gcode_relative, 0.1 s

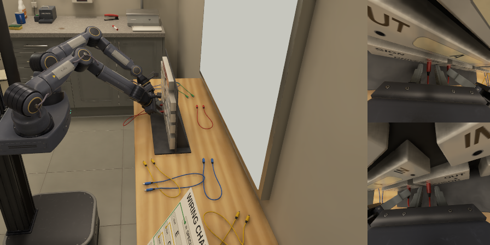R 636 171 60, 56 41 -71, 0 -86 -50, 30. L 639 262 60, 55 -43 -72, -1 -86 50, 30. Base. Camera 485 -1441 950, 15 85 -51, 99 -15 4

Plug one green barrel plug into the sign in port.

T1 G91 G1 X-0.7 Y-0.4 Z0.2
